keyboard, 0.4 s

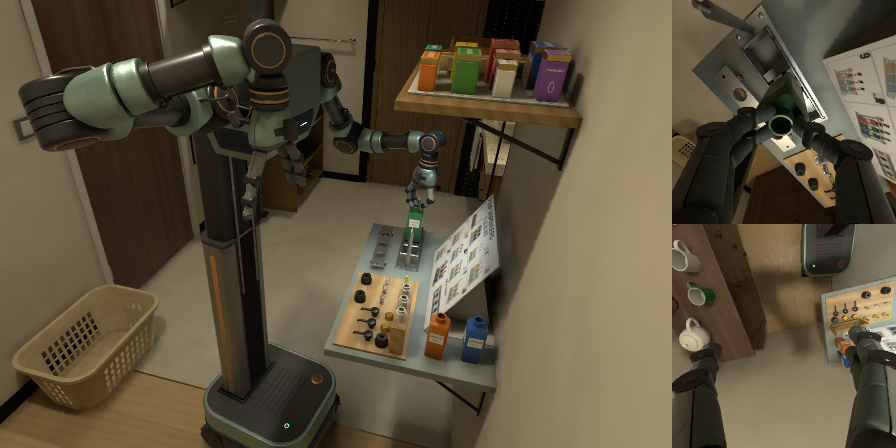R -97 331 668, 0 100 0, 44 0 90, 126, tips 0 -75 146, 12 74 147, -12 74 147. L 306 701 1337, -9 100 -1, 61 5 -79, 16, tips 0 16 144, 12 -16 146, -12 -17 146. Base. Camera 882, 1 51 86, 100 -3 0

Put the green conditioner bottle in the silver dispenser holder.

L> f23 s1 x14
